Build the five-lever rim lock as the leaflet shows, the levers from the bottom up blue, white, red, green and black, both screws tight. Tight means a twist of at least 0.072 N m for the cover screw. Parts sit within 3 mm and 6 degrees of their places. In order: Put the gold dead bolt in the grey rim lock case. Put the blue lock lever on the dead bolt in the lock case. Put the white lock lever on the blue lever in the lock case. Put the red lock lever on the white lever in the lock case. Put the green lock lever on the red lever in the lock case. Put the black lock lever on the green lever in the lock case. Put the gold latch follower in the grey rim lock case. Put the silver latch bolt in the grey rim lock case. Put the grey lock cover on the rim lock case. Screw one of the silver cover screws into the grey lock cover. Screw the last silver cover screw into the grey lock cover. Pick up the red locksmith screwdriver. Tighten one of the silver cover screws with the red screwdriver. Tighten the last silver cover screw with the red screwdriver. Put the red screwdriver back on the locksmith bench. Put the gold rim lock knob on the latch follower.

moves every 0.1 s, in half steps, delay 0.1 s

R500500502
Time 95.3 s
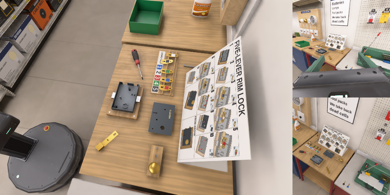C562 R352610230595507531531485406110e294543283

B502502500
B506508502
B511516504
B517525505
B523532506
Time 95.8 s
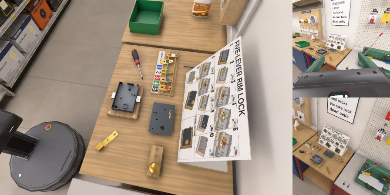C562 R356610234595507531532485407110e298543286

B527539508
R504500502 B531544510
B534549510
B537553511
B538555512
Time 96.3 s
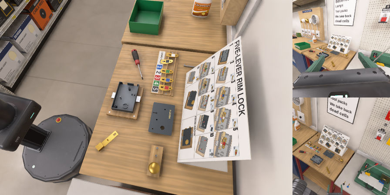C562 R381610255594507534535485408110e319543303

B539556512
B539556511
B538555511
B536553511
B534549510
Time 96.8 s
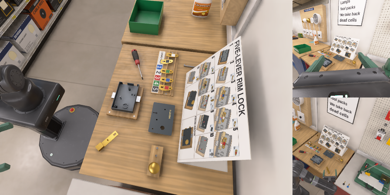C562 R413611282592507539539485409110e349543328

B531543509
B526537508
B521531507
B517524505
B512516503
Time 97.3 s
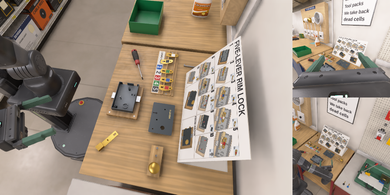C562 R434611302591507541542485411110e370544347

B506508502
hold
hold
hold
hold
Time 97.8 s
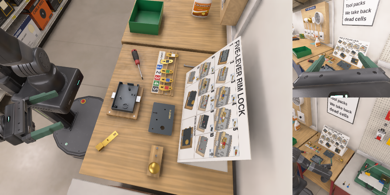C562 R437611305591507542542485411110e374544351

R509508513499494512460
R517516523499488526460
R522522533496484540460
R524528537491482552500
R526528533485484561500
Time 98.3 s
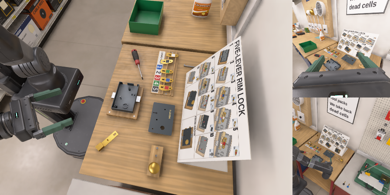C562 R441616311580532551555496416089e376542356

R525520523476488567460
R521506511469496562475
R520492501463500552500
R516482493466504536500
R515480491475504523500
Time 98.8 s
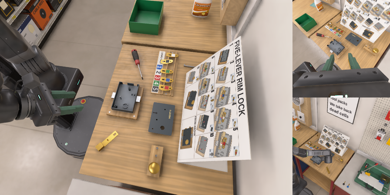C562 R447617313551576540558503419045e376540367

R508486494485502511500
hold
hold
hold
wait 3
R500500504
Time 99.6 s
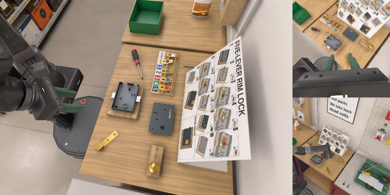C562 R448615312546583532557500418045e375540371

hold
hold
hold
R498502502
R498512502e500512500
R500526502e500528500
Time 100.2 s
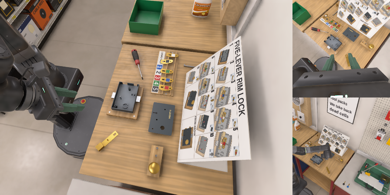C562 R448615312546583532557500418045e375540371

R500538502e500540500
R500548502e500542498
R500552500e502542498
R500546500e500542498
R500540502e500542502
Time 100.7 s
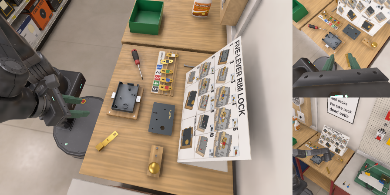C562 R448627312546583532557500418045e375550371

R500538502e498542502
R500540502e500542502
R500540502e500542502
R500540502e500542502
R500542502e500542500
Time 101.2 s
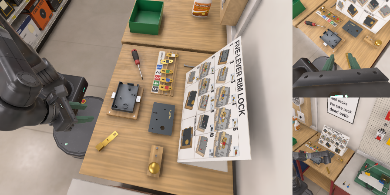C562 R448638312546583532557500418045e375561371

R500542502e500542500
R500538502e498542502
R498528502e496542504
R498514502e498526504
hold
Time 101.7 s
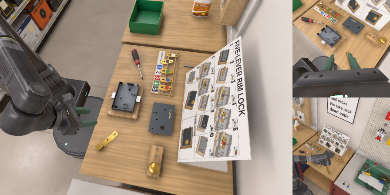C562 R448648312546583532557500418045e375573371

hold
hold
hold
R500504500
R503528490500496500500
R503554478500492500500
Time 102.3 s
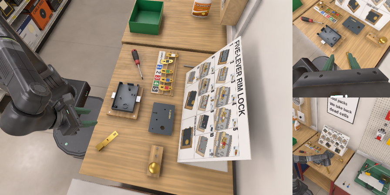C562 R448648312546583532557500418045e375574371

R504582468498488502500
R502600462498486502500
R504608458498484502500
R504604458498484502500
R502582468498488502500
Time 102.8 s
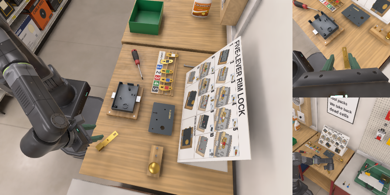C562 R449671303541584536566500425045e387577355

R501554480498492502500
R500526492
hold
hold
R498498502
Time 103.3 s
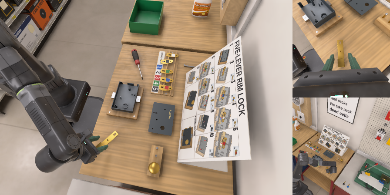C562 R450684298538584538571500429045e393582345

hold
hold
R498508504
R496518504500502500500
R498524504
R498524504
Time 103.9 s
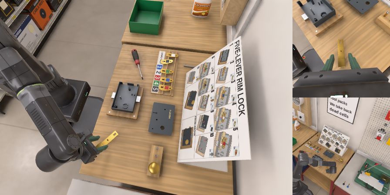C562 R449686298538585538570500429045e394582345

R500522502
R500518502
R500512502
R500506502
hold
